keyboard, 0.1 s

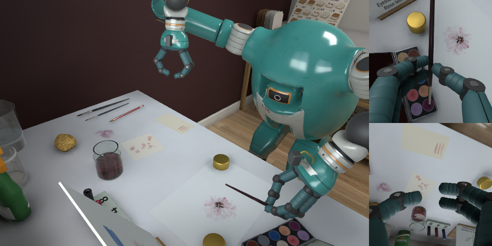R -35 326 784, -5 99 -12, 92 0 -39, 22, tips 0 -20 130, 12 19 130, -12 19 131. L 198 447 368, -59 80 -5, -7 0 100, 1, tips 0 10 145, 12 -9 147, -12 -9 146. Base. Camera 536, 1 54 84, 100 -1 0

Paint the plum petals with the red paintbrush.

L> d1 f3 s2 x1
